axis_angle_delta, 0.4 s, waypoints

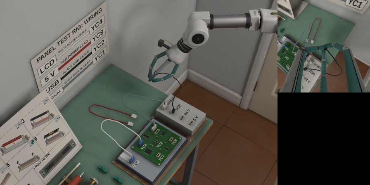R 640 -265 144, 47 32 -82, -3 -93 -38, 3, tips 0 -1 198, 10 5 199, -10 5 199. Base. Camera 172 761 1437, 29 -56 -78, -89 -46 0

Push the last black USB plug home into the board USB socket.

position: -0.1 0.0 0.2; rotation: -0.70 -0.02 0.72 0.9; gripper: 1.6; thumb: 0.0 0.5 -0.2; index: -2.9 -0.8 -1.3; middle: 3.0 -0.8 -1.3
